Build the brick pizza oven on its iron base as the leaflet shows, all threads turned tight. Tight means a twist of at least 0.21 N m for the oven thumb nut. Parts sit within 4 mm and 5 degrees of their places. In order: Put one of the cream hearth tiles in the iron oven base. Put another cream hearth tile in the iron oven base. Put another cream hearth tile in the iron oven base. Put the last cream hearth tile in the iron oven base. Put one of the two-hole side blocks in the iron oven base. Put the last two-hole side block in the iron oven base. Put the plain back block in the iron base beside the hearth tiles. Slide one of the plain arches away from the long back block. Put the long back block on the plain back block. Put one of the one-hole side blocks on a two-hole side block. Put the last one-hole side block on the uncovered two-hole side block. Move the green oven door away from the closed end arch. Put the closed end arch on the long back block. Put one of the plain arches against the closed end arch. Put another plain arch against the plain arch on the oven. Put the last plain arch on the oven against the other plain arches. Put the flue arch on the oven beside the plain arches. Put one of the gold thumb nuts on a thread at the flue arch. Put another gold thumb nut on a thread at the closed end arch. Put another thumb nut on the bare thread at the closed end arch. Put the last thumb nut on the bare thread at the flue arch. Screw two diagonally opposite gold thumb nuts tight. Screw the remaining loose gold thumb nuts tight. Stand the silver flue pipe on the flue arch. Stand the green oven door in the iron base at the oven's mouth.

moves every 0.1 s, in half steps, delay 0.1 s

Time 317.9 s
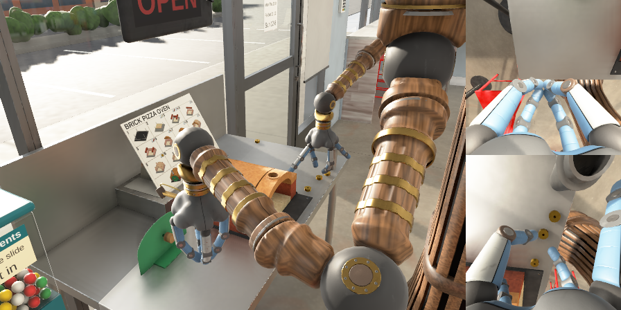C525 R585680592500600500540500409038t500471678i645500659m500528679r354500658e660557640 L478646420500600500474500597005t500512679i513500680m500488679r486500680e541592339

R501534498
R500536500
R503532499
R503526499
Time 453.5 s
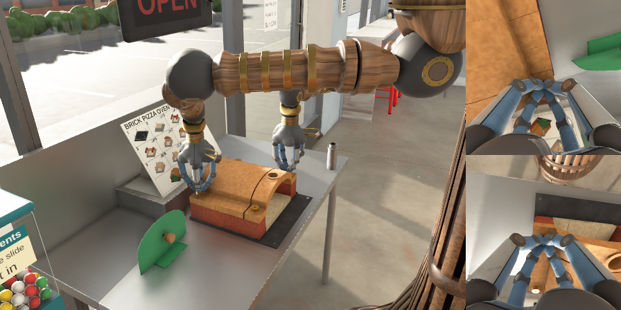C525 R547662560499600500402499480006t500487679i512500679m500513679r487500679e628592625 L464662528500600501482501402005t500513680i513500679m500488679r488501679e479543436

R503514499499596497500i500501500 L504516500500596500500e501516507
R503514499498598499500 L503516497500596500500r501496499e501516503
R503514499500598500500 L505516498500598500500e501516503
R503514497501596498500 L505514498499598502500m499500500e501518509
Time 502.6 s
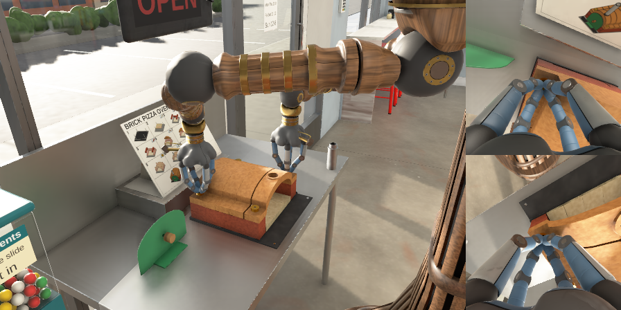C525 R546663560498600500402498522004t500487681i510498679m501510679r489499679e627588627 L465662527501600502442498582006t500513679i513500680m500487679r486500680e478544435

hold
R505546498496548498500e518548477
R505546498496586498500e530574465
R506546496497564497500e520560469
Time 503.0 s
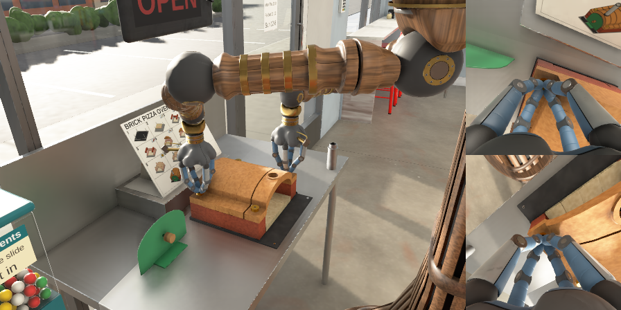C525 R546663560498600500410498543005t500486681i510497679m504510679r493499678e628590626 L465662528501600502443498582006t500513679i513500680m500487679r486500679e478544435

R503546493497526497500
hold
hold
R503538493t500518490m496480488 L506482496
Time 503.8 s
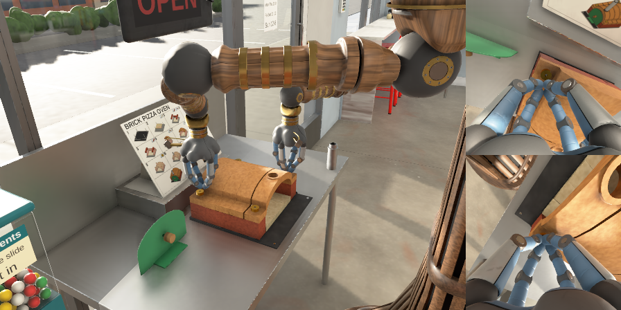C525 R546663560499600499419499559006t500486680i510497679m506511679r493500677e631596623 L469656525500600502436499577006t500513679i513500680m500487679r486500679e478539432

R503488497m495501500 L574482455499440497500e500474470
R499476502 L579490453499434497500
R491468505 L579496453498430499500e500516465
R475470513e478478501 L581500454496430498500e501570442
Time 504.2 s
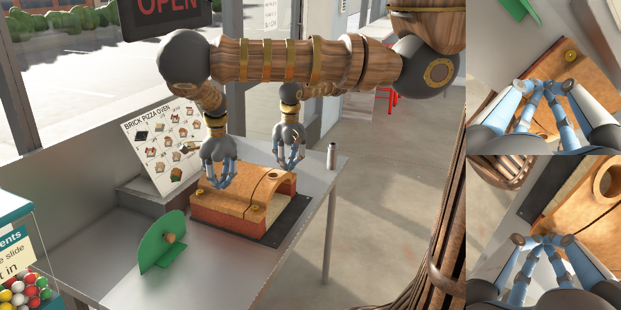C525 R546659560499600499420500559007t500486679i512500679m501514679r488501679e630596624 L486652515500600502409499541006t500513679i513500680m500487679r486500679e478531424

R457474523e469474502 L579504453499430497500e506612426
R443480532e461476501 L577506453498430499500e510594441
R431486540e452478499 L577510453498436499500
R421490547502500501500e447476497 L569510462498454499500
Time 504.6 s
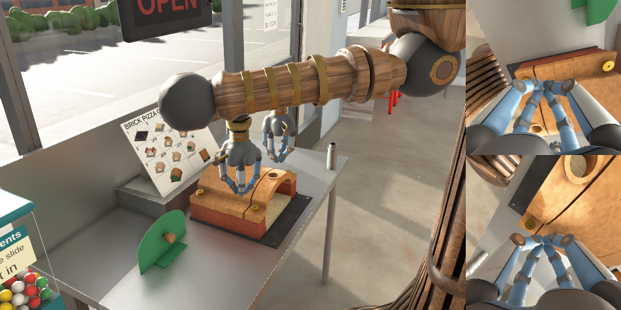C525 R533653568500600499420501560007t500487679i512500679m500514679r488501679e621589625 L505653504500600501401500483006t500513679i513500680m500487679r486500679e480550408

R420494549e445478492 L550514474498476499500
R420498550e446478490 L530512485498490499500
R420502549e445480487 L514508493
R421504547502500501500e445482485
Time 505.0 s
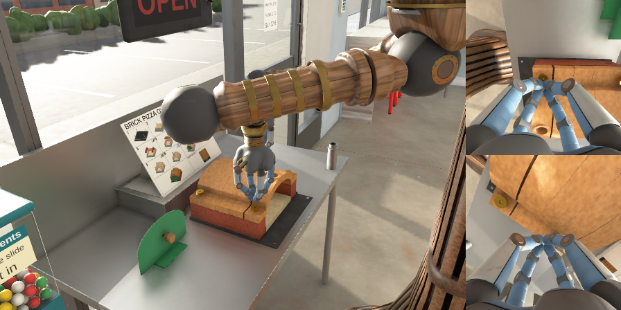C525 R517653577500600499420501560007t500487679i512500679m500514679r488501679e612585623 L512655500500600500404500472006t500513679i513500680m500487679r486500679e481553406

R425506544e445484481
R439508537e453488482
R458512528e467494486
R476512516
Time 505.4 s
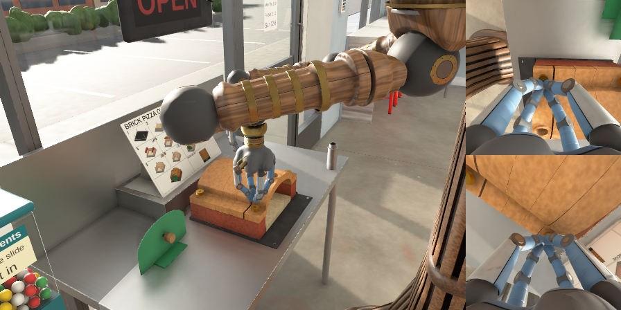C525 R500655587501600499420501559007t500487679i512500679m500514679r488501679e600581619 L512656500500600500404500472006t500513679i513500680m500487679r486500679e481553406

hold
R502500501
hold
hold
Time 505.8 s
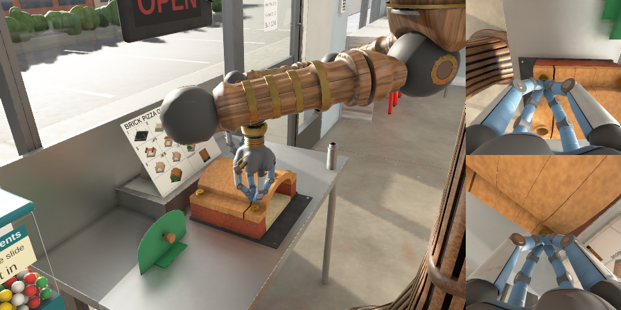C525 R499656587500600500420500559007t500487679i512500679m500514679r488501679e599581619 L512656500500600500404500472006t500513679i513500680m500487679r486500679e481553406

hold
hold
R503498499
L502498501
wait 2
L503500499
R502500501 L503502499
R502514501 L504516502
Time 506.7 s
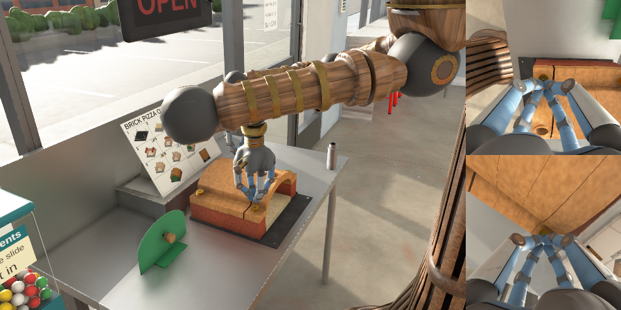C525 R499656587500600500420500560007t500487679i512500679m500514679r488501679e599581619 L512656500500600500404500472006t500513679i513500680m500487679r486500679e481554406

R502528501 L504528502
R501530498 L502530501
R501524498 L502524501
R503518499 L504520500
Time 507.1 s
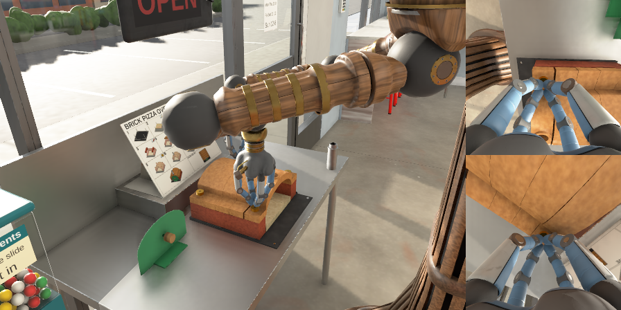C525 R499661588500600500420500559007t500487679i512500679m500514679r488501679e599584617 L512661501500600500404500472006t500513679i513500680m500487679r486500679e481558407

R504516500t500504500i497500500m500496500r503499500 L503516499t500497499i496500499m500504499r504500499
R503514499t500501500i495500500m500495500r505500500 L502516501t500495500i494500500m500506500r502500500
R503520499i494500500m499494500r506500500 L502520501t500495500m500502499r502500499
R503524499t500504498i497500498m499496498r503500498 L499524502t500494499i494500499
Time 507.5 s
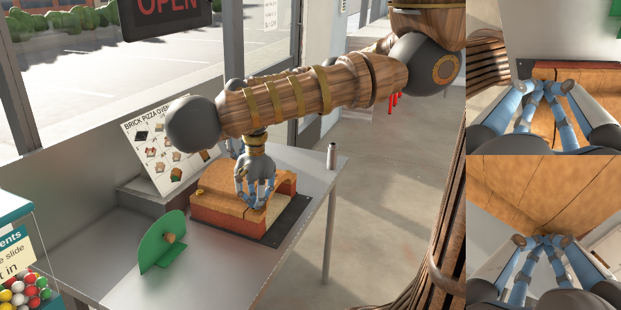C525 R499662588499600500420499560006t500486680i512499680m501512680r489500680e599585617 L512662500500600500404499472004t500511680i511500680m499488681r486500681e481558408

R503530499t500510496i491501494m499490494r509500494 L501530503t500495496i493500495m501510494r511500494
R503534499t500514493i484501490m499484490r516500490 L501534503t500491494i486501491m501517491r518501491
R503536499t500510495i489501494m500489494r511500494 L501536503t500488492i481501488m501523487r523501487
Rt500508496i491500495m500491495r509500495e498508495
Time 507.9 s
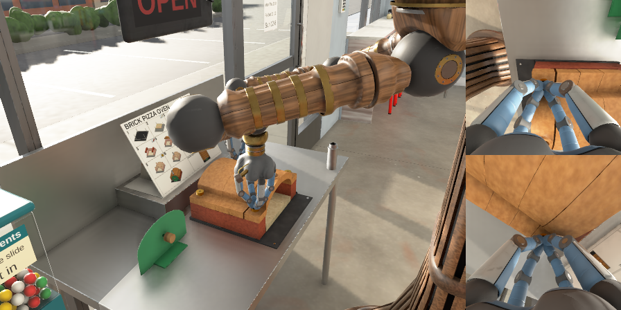C525 R499663587500600500420500559003t500489680i510500679m500511679r490500679e599585617 L512663500499600499404499472003t500510679i510499679m499487680r485499680e481559408

L500534500
hold
hold
R501536503500524500500 L500536500501522498500
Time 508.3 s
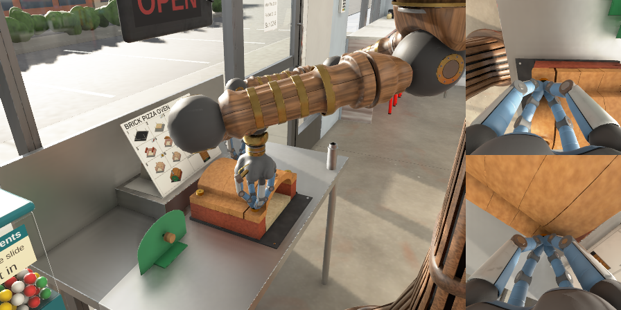C525 R499663587500600500420500559003t500489679i510500679m500512679r490500679e598584617 L513663501499600500404499472001t500509678i510499678m500488680r487500680e481559408

R501538503500548500500 L500536500501544498500
R500540500501556498500 L500536500499554497500
R500540500501552498500t500510495i490502495m498490495r509500495e502528486 L500538500498552499500
R502540501501532498500i489502495m498489495r510500495e502520490 L498538499498532499500
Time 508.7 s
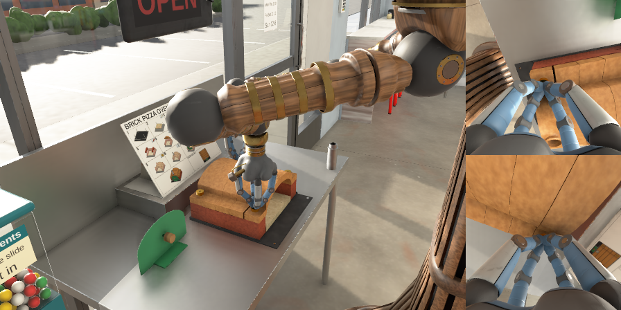C525 R499663588500600500443500582004t500488680i510497678m502511678r491501678e599588615 L513663501500600500400500504000t500508678i509498678m497488680r487503680e480554411

Rt500511494i488503494m498488494r512499494e503516493
Rt500512493i487503493m497487493r513499493
Rt500513493i486503492m497485492r514499492
R502542501499506497500t500514492i485503491m497484491r515499491
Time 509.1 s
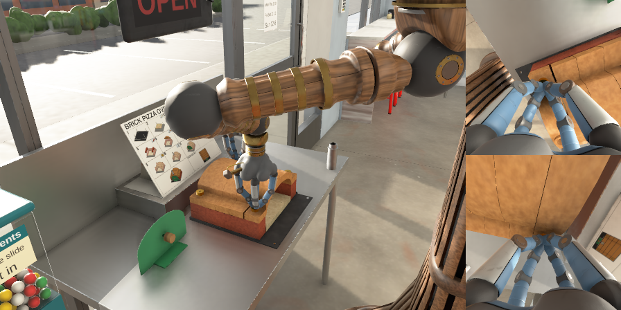C525 R499663588499600500450499587003t500487680i510497678m503510678r491501678e599588615 L513663501499600500401499512000t500508678i509497678m497488680r487503680e480553411

R502542501499526497500t500515492i483503491m497483491r516499491
R502542501499546497500i482502490m497482490r517500490
R502544501499554497500t500516491i482503489m497482489r517500489e505532483
R503546499499552497500i482503489e506528485
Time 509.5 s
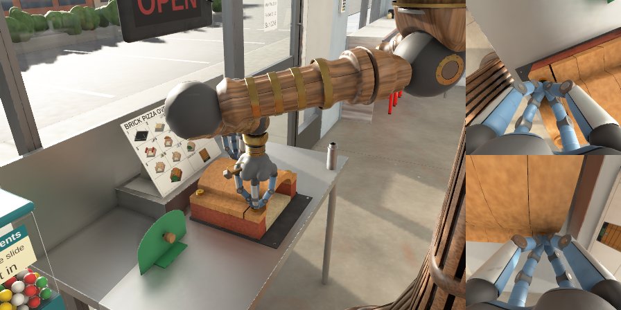C525 R499663588499600500476500597003t500488680i509497678m503510678r492500678e600591614 L513663501499600500401499512000t500508678i509497678m497488680r487503680e480553411

R502546501501534498500e506526487
hold
hold
R502544501499502497500
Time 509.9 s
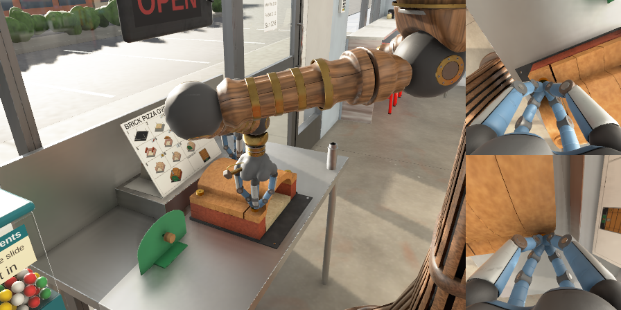C525 R499663587499600500489500599003t500488680i509497678m504510678r492501678e600593613 L513663501499600500401499512000t500508678i509497678m497488680r487503680e480553411

R502544501499506497500
R502546501499526497500
R502546501499546497500
R502548501499554497500e504532480
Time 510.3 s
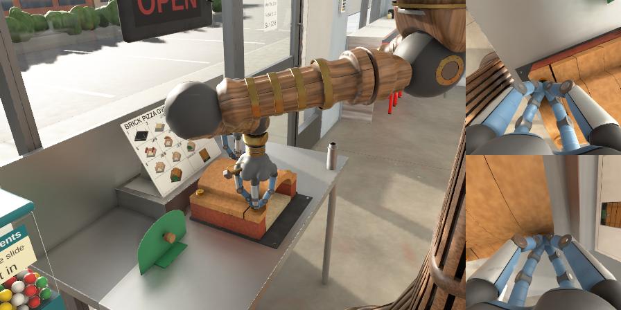C525 R499663587499600500502500600003t500488680i509497678m504510678r492501678e600594613 L513663501499600500401499512000t500508678i509497678m497488680r487503680e480553411

R502548501499554497500e504528480
R504548502500534496500e503526482
Re501520487
R504548500500504496500
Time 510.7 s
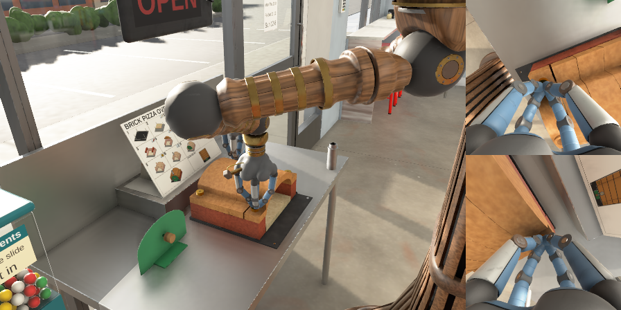C525 R499663588499600500530500595002t500488680i509497678m506510678r493501678e600597610 L513663501499600500401499512000t500508678i509497678m497488680r487503680e480553411

hold
hold
R504538502m496482490r516499490 L498524499i483503490
R504526502t500512493i487503493m496487493r511499493 L498510499t500493496i488503493m503516491r516497491
R504516500t500505497i496503498m496495498r502499498 L498496499t500499499i497503498m503507496r507497496e498490499
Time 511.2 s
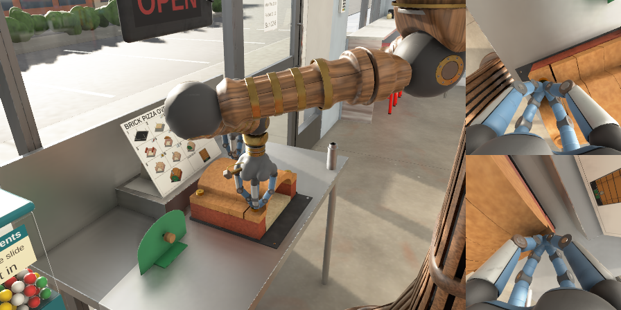C525 R499663588499600500531500595002t500488680i509497678m505510678r493501678e600597610 L513663501500600500401500512000t500508678i509497678m497488680r487502680e480553411

R506504501t500500499i502503501m496501501r496499501 L499482497500502500500t500504501i502503501m503501499r501498499e498480495
R506492501t500500499i503503501m496502501r496499501 L492468492i503503501m504501498e498470488
R509482499m496501501 L483462484t500503500i503502500m503499498r500499499
R515472504 L470464470500496500500t500507500i507501500m501493499r495499499
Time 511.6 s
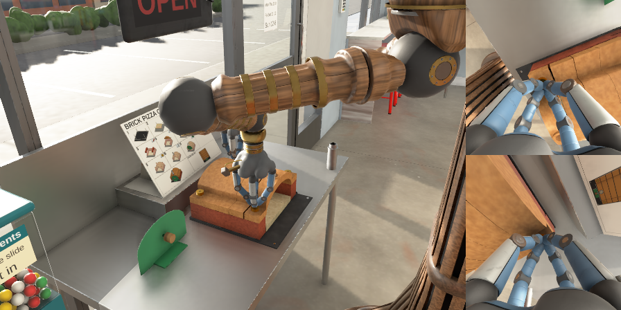C525 R499662588501600500531500595007t500486680i512499679m501513679r488500679e601596611 L510658500500600500401500513005t500512679i513500679m500488679r486501680e480547408

R525470513t500499499i502501500m499502499r498500500 L452468455500492500500t500513500i512500500m500488500r489500499
R540474528t500493499i508500500m500507499r492500500e534492523 L436472446500488500500t500515500i516500500m500484500r484500500
R556482542500500500500t500487501i513500500m500513500r487500500e551498528 L425476442500482500500t500511500i512500500
R570488554t500484500i517500500m500517500r483500500e566504528 L421482440500480500500
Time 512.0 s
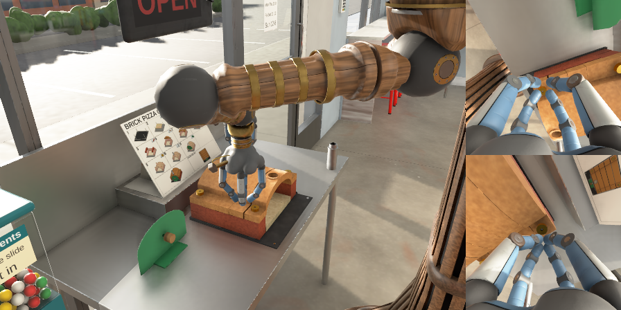C525 R504656591500600500532500595011t500484679i515500679m500515679r486500679e606595615 L500652492500600500400500507027t500524679i523500679m500477678r478500678e482542397

R580494558500498500500t500483500i518500500m500518500r482500500e574508525 L421484440499482502500
R583498560t500485499i517500500m500517500r483500500e577506522 L423486441499482502500
R583500560e577506518 L421488440500480500500
R585502556499498497500e579506514 L420488437498480499500
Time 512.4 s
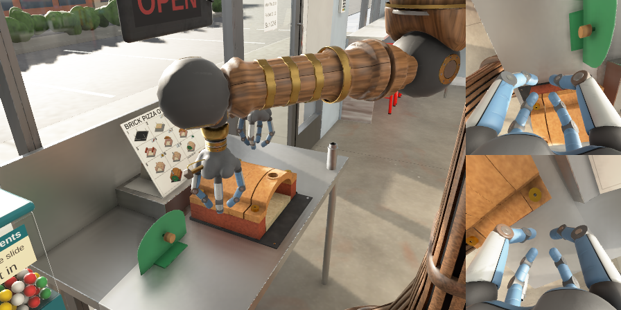C525 R523654606499600500531500595055t500462679i537500678m500537678r463500678e628597622 L480647476500600501400500491040t500530679i530500679m500470678r470500679e488535379

R587502550e578504512 L422490438497482501500
R590502545e579504508 L425494442499484502500
R593502538501498498500e582506502 L428496445499486502500
R596500530e587486509 L445500457500492500500
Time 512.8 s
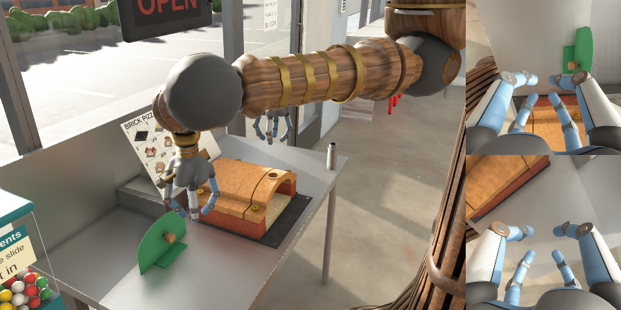C525 R539654615499600500530500595062t500459679i541500679m500541679r460500679e643598623 L465645465500600500402500479040t500530679i530500679m500470678r470500679e491534372

R597500522e591468515 L464506472
R600502517498498499500e592478505 L483506484499498502500
R601502508e592496489
R602500500e589502480
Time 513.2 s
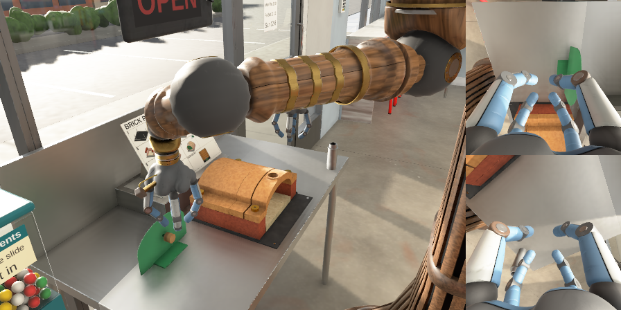C525 R563654621499600500528500596062t500459679i541500679m500541679r460500679e671595624 L455646457501600500403501474040t500530679i530500679m500470678r470500679e493534369

R601500493e589500475
R601500489501498498500e589490475
R599502488e591460487
R597504487e588454483
